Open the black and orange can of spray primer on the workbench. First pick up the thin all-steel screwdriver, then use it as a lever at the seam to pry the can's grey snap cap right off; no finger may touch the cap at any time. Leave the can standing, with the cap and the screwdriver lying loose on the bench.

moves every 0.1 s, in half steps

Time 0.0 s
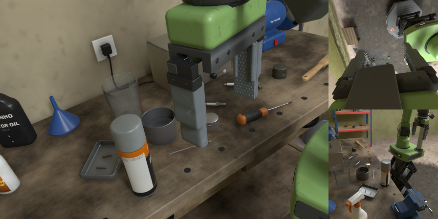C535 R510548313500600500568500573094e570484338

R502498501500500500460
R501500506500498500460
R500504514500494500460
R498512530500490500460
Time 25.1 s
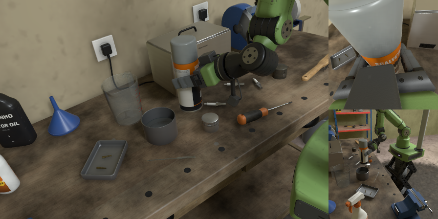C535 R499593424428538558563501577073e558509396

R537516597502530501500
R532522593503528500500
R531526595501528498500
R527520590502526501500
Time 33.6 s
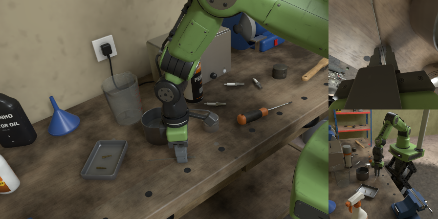C535 R491636385500600500506500600015e522523367

R504500498500500500496
hold
R504500498500500500497
hold
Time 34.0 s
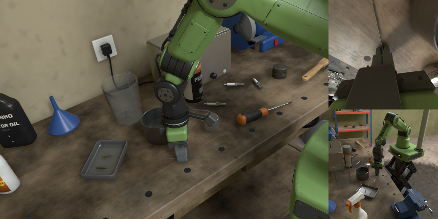C535 R491636385500600500506500600006e522523367

R503500500500500500497
hold
hold
hold
R504492501
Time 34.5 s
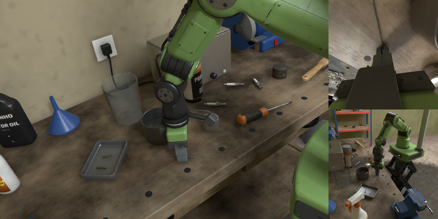C535 R491636385500600500506500600005e522523367

R504482501500500500506
R503462502500502500500
R505442503
R513428509500508500500
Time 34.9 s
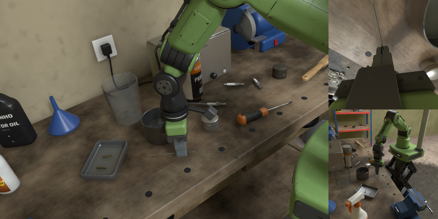C535 R492630385500600500506500600005e525518366

R526420518498516499500
R543418533500526497500
R556420546498534496500
R565428553498542496500
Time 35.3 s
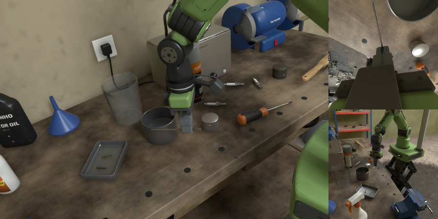C535 R499613391501600500523500597005e535507367

R568434560498546496500
R572442565497548493500
R571448569497550493500
R571458576496552495500
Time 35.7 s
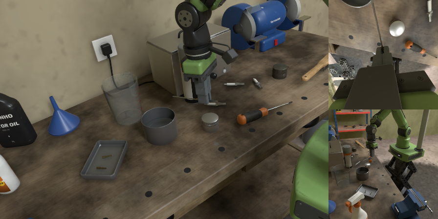C535 R513601404504600497555500584005e546500372

R568464581496550495500
R559470580496546495500
R543476571496538495500
R527482556497528498500
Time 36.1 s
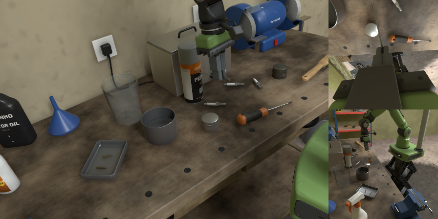C535 R525595420506600492579500561005e552501380

R515486542498520499500
R506490526
R499494512500504500500
R498496503
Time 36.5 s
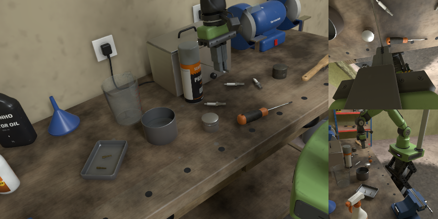C535 R526593427506599491584500554005e553503385

hold
hold
hold
R497498505
R490498510
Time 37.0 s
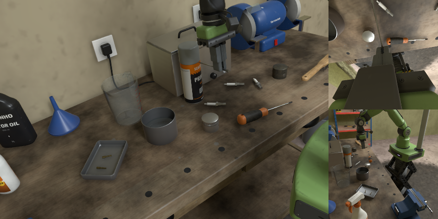C535 R526593427506599491585500553005e553503385

R491500513
R496500509
R499500504
R502502501
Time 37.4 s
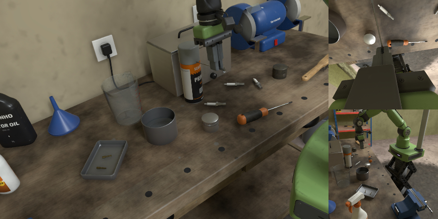C535 R524594429506599490584500554005e552505387

R502504501
R500504503
R499504502
R499502502
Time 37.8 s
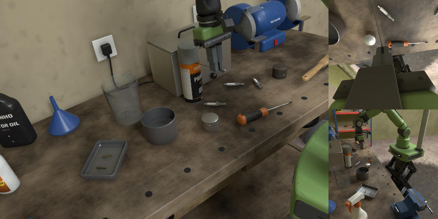C535 R524595430506599491585500553005e552506387

R502502501
R500500503
R500500503
hold
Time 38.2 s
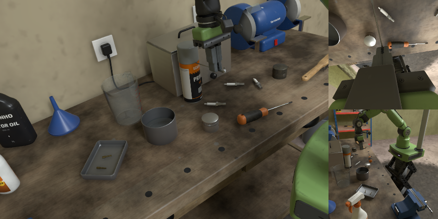C535 R523595430506599491584500554005e552506388

hold
R502500501500500500490
R500500503
R499500504
R498500506
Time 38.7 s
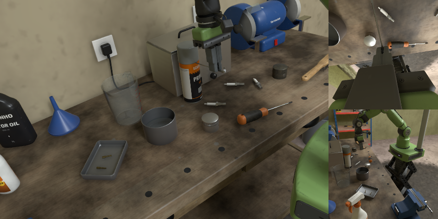C535 R523595430506599491584500554004e551507388

hold
hold
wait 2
R498500506495500507500
R498500506491502513500
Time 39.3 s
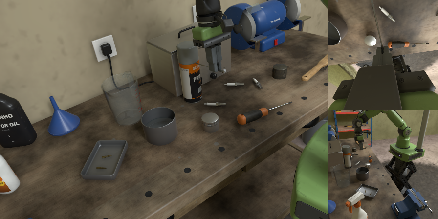C535 R523595430503599489584503554004e552507389

R498502506490502518500
R498502506490502518500
R498502506489502516500
R498500506489504516500
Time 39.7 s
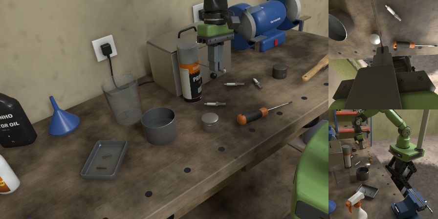C535 R523595430491598481584518552004e559507394

R497502505489504516500
R498502506490504515500
R498502506493502510500
R498502506498502503500
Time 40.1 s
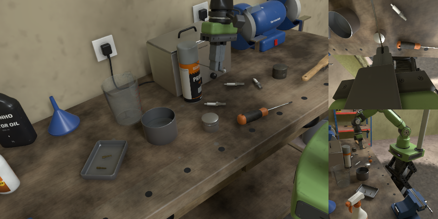C535 R523595430482595476582528550004e564509398

hold
hold
R498502506507500490500
R498502506512498479500
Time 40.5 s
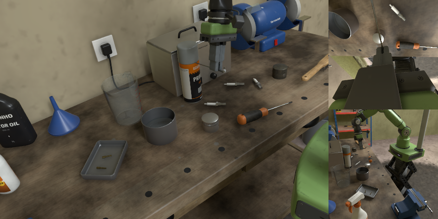C535 R523595430486597479583523551004e563508397

R497502508516498474500
R497502508516498474500
R496502509516498477500
R496502509515498479500
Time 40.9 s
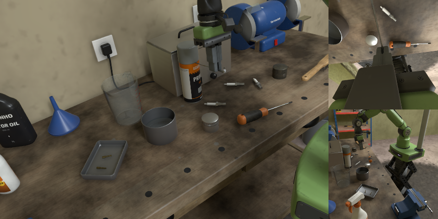C535 R523595430504599489585502553004e554507390

R498502510514496480500
R498502510514496480500
R498502510514498480500
R495502511513498482500
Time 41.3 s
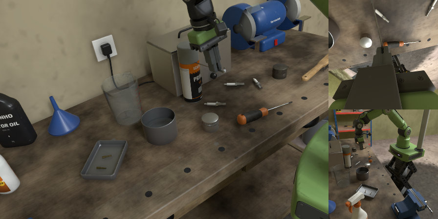C535 R523595430518598498583486554004e545508384

R495502511508498489500
hold
hold
R499504509496500509500
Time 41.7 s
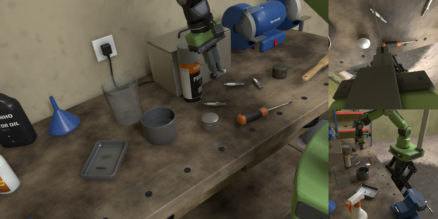C535 R523595430521598500582482554004e542509382

R501502506490500518500
R500502503487502522500
R502500501487502522500
R499502504490502515500
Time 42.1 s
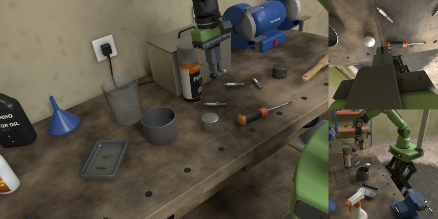C535 R523595430507599492584499554004e550507387

R497502508
R495502511
R494504513
R492504514
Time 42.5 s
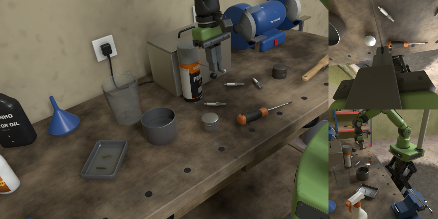C535 R523595430506599490584500554004e551507389

hold
hold
R494510513507500505500
R492516514511500508500
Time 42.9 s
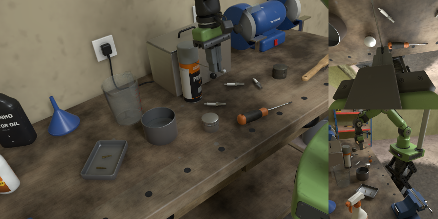C535 R523596430504600493584500554004e551507389

R494518513515500510500
R494516513516500509500
R492516514516500509500
R492514514515500510500
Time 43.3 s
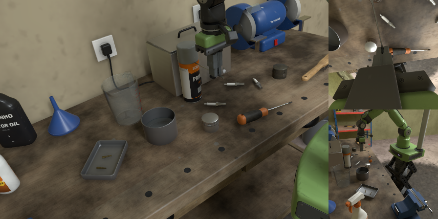C535 R523599430498600503585500553004e551504385

R494512515513500509500
R496508517511500508500
hold
hold
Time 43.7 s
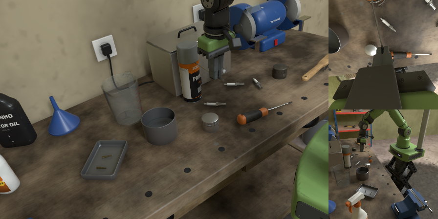C535 R523601431494599508584500554004e552502383

hold
R492506514511500505500
R492512514516500509500
R492514514518500513500
R494512515518500513500
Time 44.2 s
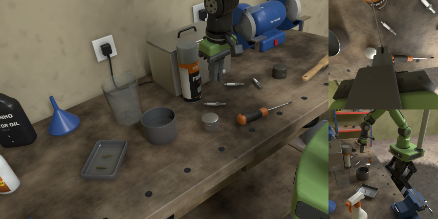C535 R522603431490598516584500554004e552501381

R494510515516500511500
R494506515514500508500e490500493
R495502514
R494498513505502503500
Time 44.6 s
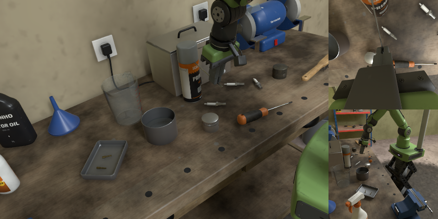C535 R522605432485596524584500554004e551501380

hold
hold
R494502515508500506500
R493506517515500510500
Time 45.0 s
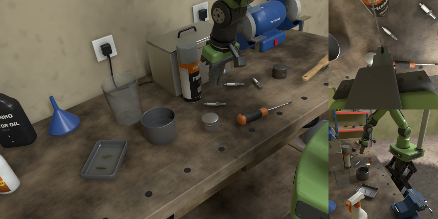C535 R522606432483595526585500553004e551501380

R492508519516500511500
R492506519518500510500
R492506519518500510500
R491504516515500510500
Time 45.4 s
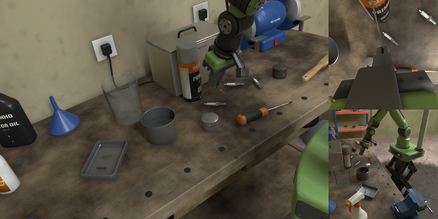C535 R521609433478591536585500553004e550502380

R492500514510500507500
R495496514
hold
hold
R497496508
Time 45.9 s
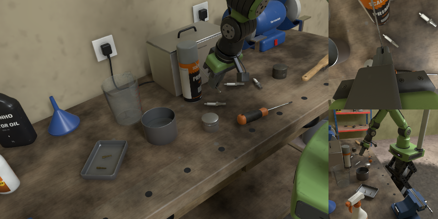C535 R521609433475589539585500553004e549502380

R499496504
R502496501498500499500
R505492496493500495500
R509482491484500491500
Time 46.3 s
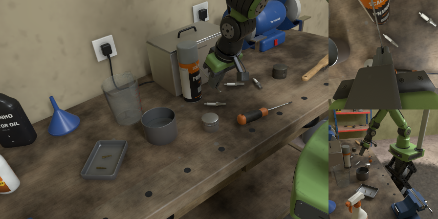C535 R521609433477590538585500553004e550501379

R511472488476500486500
R511466488469500481500
R510464490468500480500
R506466492466500479500
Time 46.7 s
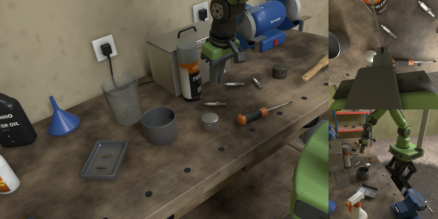C535 R523603431488597519585500553004e552500379

R505466493466500479500
R503466495466500479500
R505464496468500480500
R503464500468500480500
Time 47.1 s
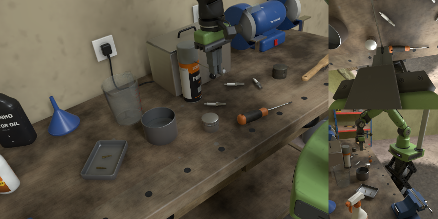C535 R523596430503600496585500553004e551504386

R502466501468498480500
R500468503468498480500
R502470504469500481500
R500476503474500484500
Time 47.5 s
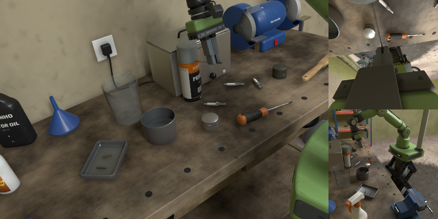C535 R522589431517595474584500554004e551515397

R500482503481502489500
R501488498
R502494497497500498500
R502498497
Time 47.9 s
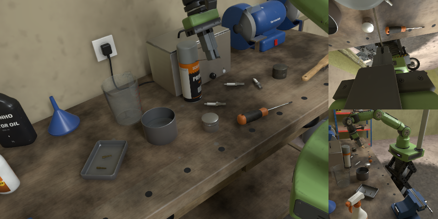C535 R522587432521592466585500553004e550522402

hold
hold
hold
R502498501
R500498503
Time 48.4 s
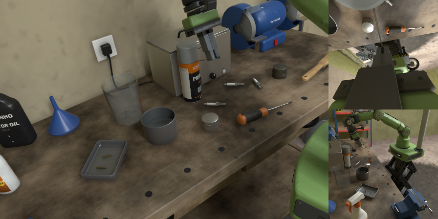C535 R522587432522591466584500554004e550523402

R499500502
R500502500
R501504498
R503504500
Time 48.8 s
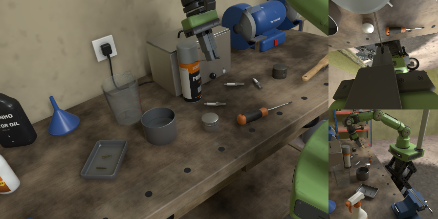C535 R522588432522591466584500554004e550524403

R503502500
R502502501
hold
R500502503
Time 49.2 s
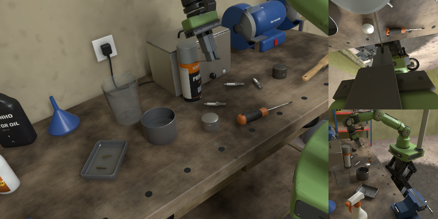C535 R522588432522592466584500554004e550524403

hold
hold
R498502506
R496502509
